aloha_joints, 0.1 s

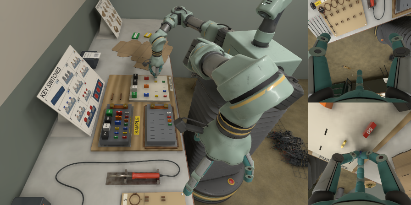R joints 98 70 -110 125 -123 93 -58, 378 -345 47, 0 0 -100, -8 -100 0, 0, tips 0 -8 145, 5 7 143, -4 7 144. L joints 114 -10 75 86 -59 -141 61, 430 437 354, 0 0 -100, 0 -100 0, 142, tips 0 82 147, 71 -41 147, -71 -41 147. Torso joints 308. Base. Camera 617 605 754, -17 -69 -70, -98 21 4
[1.992, -0.167, 1.307, 1.501, -1.033, -2.457, 1.059, 1.00, 0.000, 0.082, 0.147, 0.071, -0.041, 0.147, -0.071, -0.041, 0.147, 1.716, 1.220, -1.920, 2.181, -2.148, 1.630, -1.013, 0.00, 0.000, -0.008, 0.145, 0.005, 0.007, 0.143, -0.004, 0.007, 0.144, 0.308, 0.000, 0.000, 0.000]

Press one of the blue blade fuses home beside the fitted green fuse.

[1.991, -0.166, 1.307, 1.501, -1.033, -2.457, 1.059, 1.00, 0.000, 0.082, 0.147, 0.071, -0.041, 0.147, -0.071, -0.041, 0.147, 1.773, 1.199, -1.890, 2.204, -2.115, 1.702, -1.008, 0.22, 0.000, 0.018, 0.127, -0.022, -0.012, 0.118, 0.024, -0.013, 0.117, 0.308, 0.000, 0.000, 0.000]
